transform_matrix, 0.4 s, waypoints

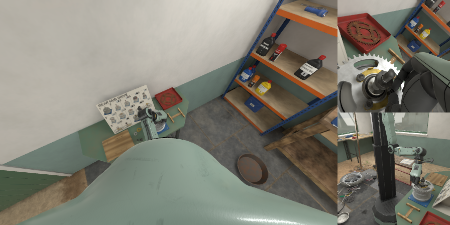R 548 48 141, -5 7 -100, 58 -81 -9, 0, tips 22 41 128, 25 68 131, 8 53 85, -13 49 75. Base. Head -3 58. Camera 98 -4 992, 53 -3 -85, -5 -100 0
matrix: 0.814 0.579 -0.048 0.548 0.581 -0.811 0.073 0.048 0.003 -0.087 -0.996 0.141; gripper: 0.000; thumb: 0.022 0.041 0.128; index: 0.025 0.068 0.131; middle: 0.008 0.053 0.085; ring: -0.013 0.049 0.075
base: 0.000 0.000 0.000
head: -0.055 1.013

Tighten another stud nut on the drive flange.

matrix: 1.000 0.011 -0.003 0.547 0.011 -0.996 0.085 0.051 -0.002 -0.085 -0.996 0.141; thumb: 0.023 0.050 0.124; index: 0.026 0.060 0.126; middle: 0.008 0.053 0.079; ring: -0.013 0.049 0.071
